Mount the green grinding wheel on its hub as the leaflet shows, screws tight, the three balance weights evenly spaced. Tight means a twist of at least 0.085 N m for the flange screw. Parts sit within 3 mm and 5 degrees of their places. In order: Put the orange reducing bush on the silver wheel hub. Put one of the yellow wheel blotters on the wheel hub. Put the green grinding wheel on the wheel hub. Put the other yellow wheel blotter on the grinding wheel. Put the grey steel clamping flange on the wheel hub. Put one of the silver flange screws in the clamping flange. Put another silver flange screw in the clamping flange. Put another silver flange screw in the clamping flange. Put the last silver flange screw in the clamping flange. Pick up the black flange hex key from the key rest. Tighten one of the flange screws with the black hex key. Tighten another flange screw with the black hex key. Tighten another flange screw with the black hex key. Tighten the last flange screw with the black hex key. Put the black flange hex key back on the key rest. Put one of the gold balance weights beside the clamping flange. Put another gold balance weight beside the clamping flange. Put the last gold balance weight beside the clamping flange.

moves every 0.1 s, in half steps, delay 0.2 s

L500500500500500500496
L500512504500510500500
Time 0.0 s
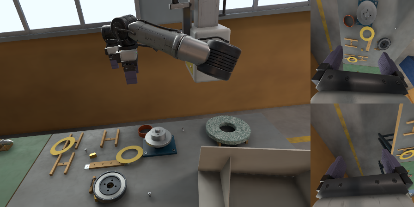C529 R437588527500600500503500400094e463554603 L473570426500600500503500400094e542547390

L500532512500524500500e494522494
L502556522500542500500e490542490
L502578529500558500500e490546490
L502594533500568500500e493538492
L503598536500574500500
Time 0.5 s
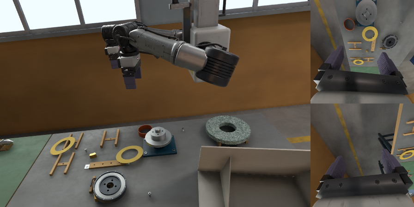C529 R437588526500600500503500400094e463554603 L473578429500600500480500402090e541552389

L503600536500576500500
L503600536503574499500
L503600536503574499500e479532500
L503600536500576500500
L503600536500576500500
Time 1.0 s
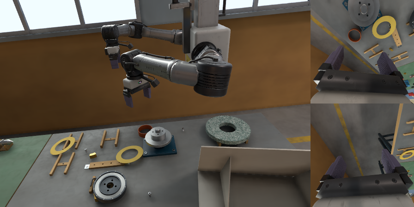C529 R437588526500600500503500400094e463554603 L474607440500600500419500441090e537561388

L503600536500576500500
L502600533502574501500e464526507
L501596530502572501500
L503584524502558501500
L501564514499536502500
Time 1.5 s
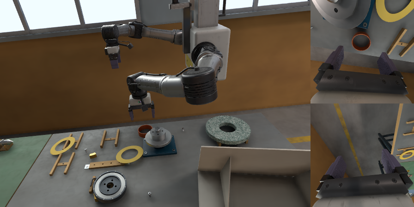C529 R437588526500600500503500400094e463554603 L474632448501600500400501500090e529566389

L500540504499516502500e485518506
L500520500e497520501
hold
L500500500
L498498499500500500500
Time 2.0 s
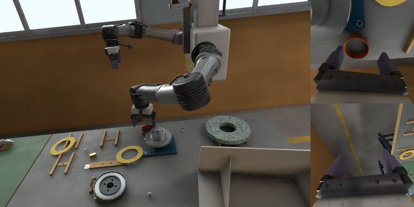C529 R437588527500600500503500400094e463554603 L475644451500600500403500524090e523572391

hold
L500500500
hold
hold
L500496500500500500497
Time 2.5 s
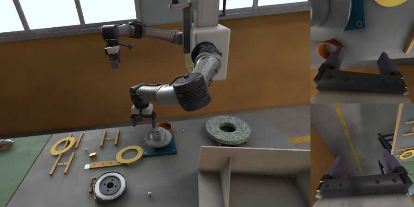C529 R437588527500600500503500400094e463554603 L475644451500600500403500524090e523572391

L500482500500500500497
L500466500502502501500
L506462501505516498500
L516464504509532496500
L526474510513554493500
L535484510517572489500
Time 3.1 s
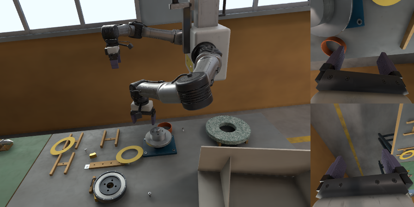C529 R437588526500600500503500400094e463554603 L475637451501600502405500531087e527570389

L540492511517580486500
L543494510516582484500e503496499
L544498508513582480500
L542500507512582479500
L543506505508582477500
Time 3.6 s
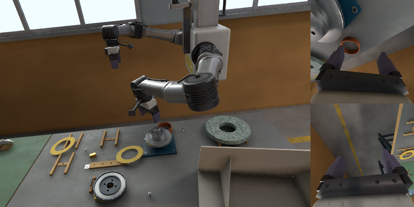C529 R437588527500600500503500400094e463554603 L485634454517598511445500584087e529570389

L541508504505580478500
L530516500502572480500e455494519
L517524498498562483500
L512532495499538490500
L514538496500514496500
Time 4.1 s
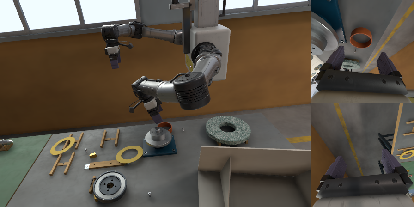C529 R437588527500600500503500400094e463554603 L495636455538593497508500600087e522570391

L511528497
L505512498
L500502500499500502500
hold
L500500500
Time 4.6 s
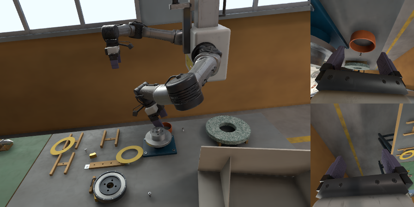C529 R437588526500600500503500400094e464554603 L497643454541590490525499597087e518572393

hold
hold
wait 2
L508518498
L516534495
L519538495
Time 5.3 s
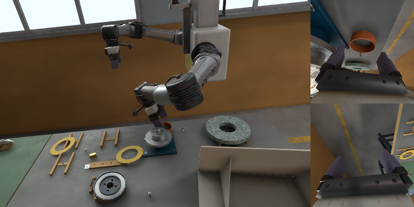C529 R437588527500600500503500400094e464554603 L497643454541591490525500597087e518572393

L516534495
L511526497
Re500498500 L505516498e506516497
L503506499
hold
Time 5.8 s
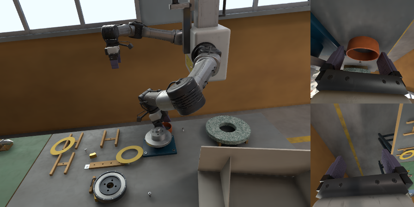C529 R437588527500600500503500400094e464554603 L501652453541591490525500597087e519577392

L500500500
L500500500500500500460
L500500500500500500460
L500500500500500500460
hold
L500500500500500500460
L500500500500500500490
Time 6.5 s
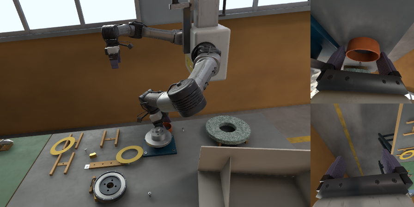C529 R437588527500600500503500400094e464554603 L502652453541591490525500597080e520578392

L500500500500500500490
L500500500500500500490
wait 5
L493482501
L486460504
L482434504
L483416502500496500500
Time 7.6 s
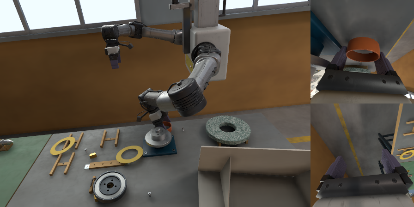C529 R437588527500600500503500400094e464554603 L501650453541591490525500597075e520577392

L489412496501478498500
L495420484499456497500
L494430458498434499500
L489436432500420500500
L487446415500414500500
